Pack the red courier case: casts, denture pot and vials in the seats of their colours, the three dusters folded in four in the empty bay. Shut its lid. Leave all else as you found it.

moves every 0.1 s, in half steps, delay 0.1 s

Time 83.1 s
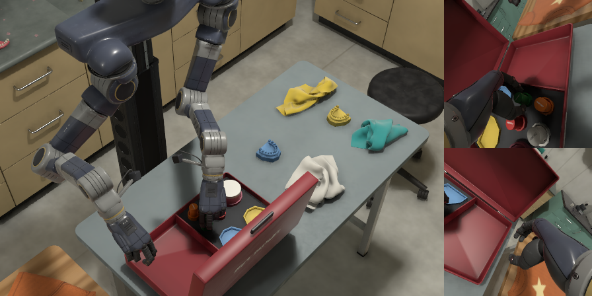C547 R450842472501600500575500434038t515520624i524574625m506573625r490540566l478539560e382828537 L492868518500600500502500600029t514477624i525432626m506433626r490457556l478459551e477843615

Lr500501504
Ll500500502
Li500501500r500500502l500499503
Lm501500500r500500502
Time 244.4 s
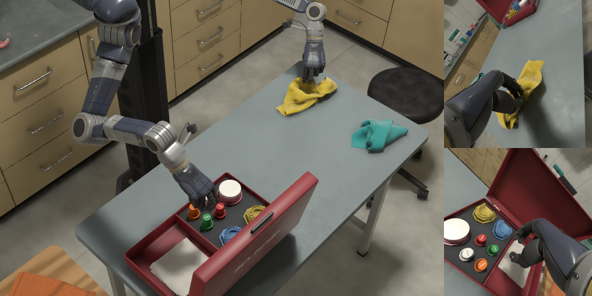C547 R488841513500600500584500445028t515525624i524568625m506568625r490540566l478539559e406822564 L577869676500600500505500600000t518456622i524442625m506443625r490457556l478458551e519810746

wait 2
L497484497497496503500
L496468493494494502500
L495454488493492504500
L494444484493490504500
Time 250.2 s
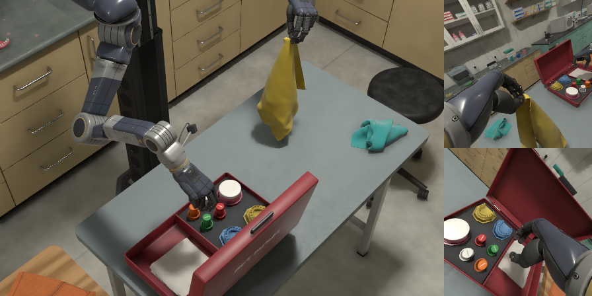C547 R488841513500600500584500445028t515525624i524568625m506568625r490540566l478539559e406822564 L555785625486588455454534582000t518456622i524442625m506443625r490457556l478458551e548778743

hold
hold
hold
hold
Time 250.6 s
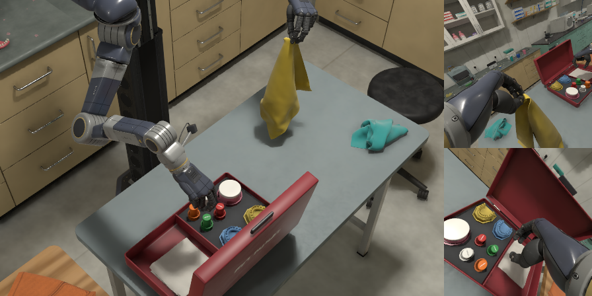C547 R488841513500600500584500445028t515525624i524568625m506568625r490540566l478539559e406822564 L555785625486588455454534582000t518456622i524442625m506443625r490457556l478458551e548778743

hold
hold
hold
hold
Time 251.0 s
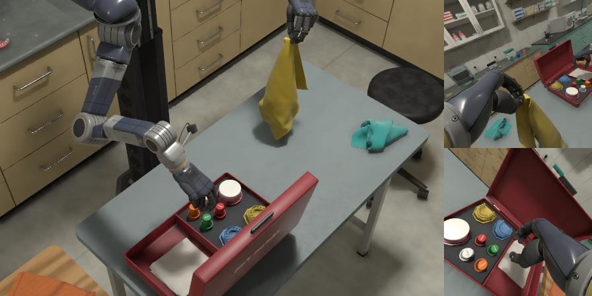C547 R488841513500600500584500445028t515525624i524568625m506568625r490540566l478539559e406822564 L555785625486588455454534582000t518456622i524442625m506443625r490457556l478458551e548778743

hold
hold
hold
hold
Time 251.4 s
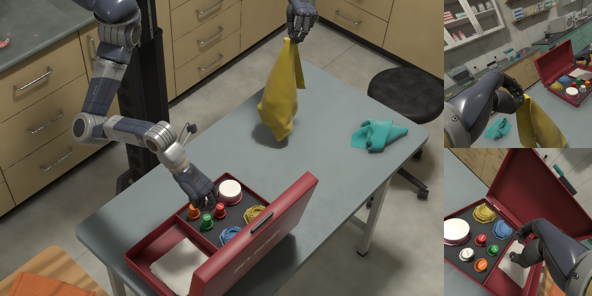C547 R488841513500600500584500445028t515525624i524568625m506568625r490540566l478539559e406822564 L555785625486588455454534582000t518456622i524442625m506443625r490457556l478458551e548778743

hold
hold
hold
hold
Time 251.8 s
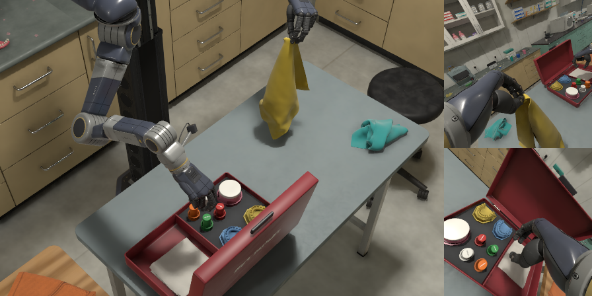C547 R488841513500600500584500445028t515525624i524568625m506568625r490540566l478539559e406822564 L555785625486588455454534582000t518456622i524442625m506443625r490457556l478458551e548778743

hold
hold
hold
hold
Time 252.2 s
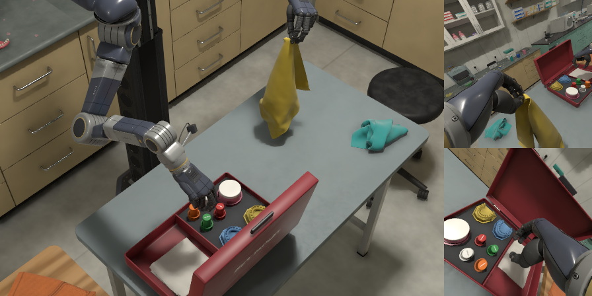C547 R488841513500600500584500445028t515525624i524568625m506568625r490540566l478539559e406822564 L555785625486588455454534582000t518456622i524442625m506443625r490457556l478458551e548778743

hold
hold
hold
hold
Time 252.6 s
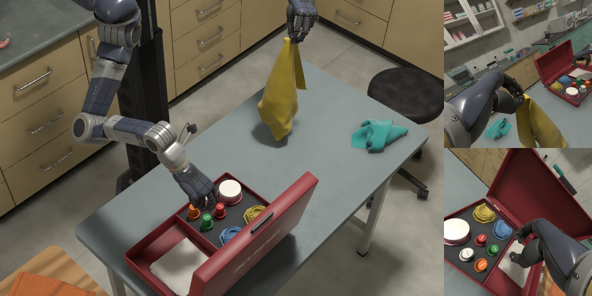C547 R488841513500600500584500445028t515525624i524568625m506568625r490540566l478539559e406822564 L555785625486588455454534582000t518456622i524442625m506443625r490457556l478458551e548778743

hold
hold
hold
hold
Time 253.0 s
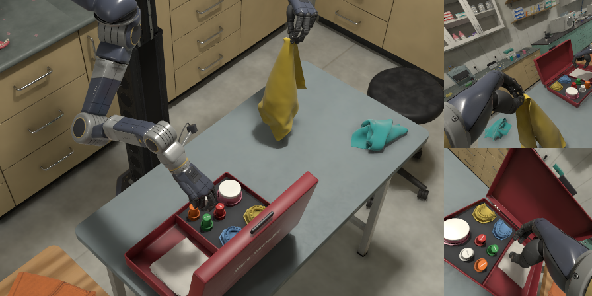C547 R488841513500600500584500445028t515525624i524568625m506568625r490540566l478539559e406822564 L555785625486588455454534582000t518456622i524442625m506443625r490457556l478458551e548778743

hold
hold
hold
hold
